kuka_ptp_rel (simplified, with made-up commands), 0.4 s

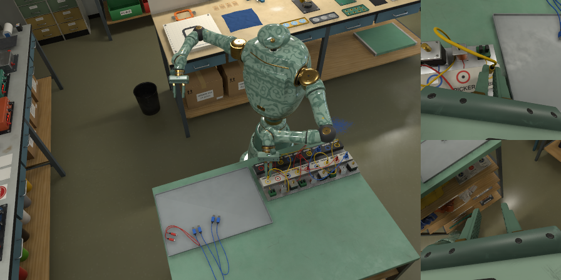R joints 95 92 -91 116 -93 54 -30, 460 -378 240, 57 41 -71, 58 -82 -1, 40. L joints 67 52 -85 115 60 -113 142, 507 314 92, 56 43 -70, 61 -79 1, 10. Torso joints 389. Base. Camera 1382 877 1640, -43 -48 -77, -66 74 -9

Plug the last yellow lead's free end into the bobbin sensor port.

L: PTP_REL {A1 -1.25, A2 -1.27, A3 -0.92, A4 -2.35, A5 -2.30, A6 0.91, A7 -0.56}
L: GRIP(0.3)
